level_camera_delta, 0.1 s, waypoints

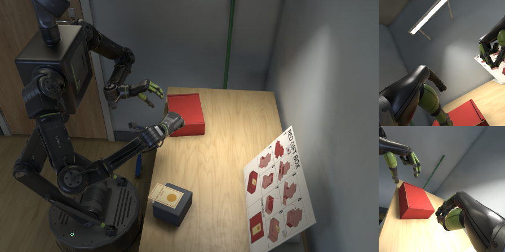R -43 926 1022, 25 84 48, 42 -54 73, 0, tips 16 43 122, 24 51 126, 6 49 125, -10 42 60, -21 40 55. L -115 906 1195, 87 50 -4, -50 87 0, 61, tips 6 23 118, 19 -53 125, 8 -55 125, -10 -43 56, -21 -42 51. Base. Camera 1888, 1 67 74, 100 -2 0

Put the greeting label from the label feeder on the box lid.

R500500499500500500501t500500500i500498499m500500500r500500499l500500500 L500500499500500500499t500500500i500498500m500500500r500501500l500500500 B457375393
